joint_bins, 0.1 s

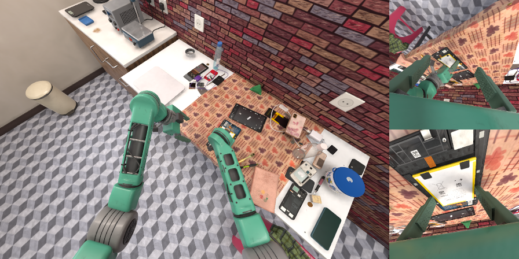R joints -21 -20 72 35 -1 -81 78, 544 -127 22, 43 -24 -87, 48 88 0, 91. L joints -5 -8 52 70 75 -128 -19, 497 79 162, 10 -49 -86, 98 20 0, 104. Torso joints 279. Base. Head 8 67. Camera 258 8 728, 39 6 -92, 14 -99 0

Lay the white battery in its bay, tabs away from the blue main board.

128 128 128 128 128 128 128 255 128 128 128 128 128 128 128 255 128 128 128 128 128 128
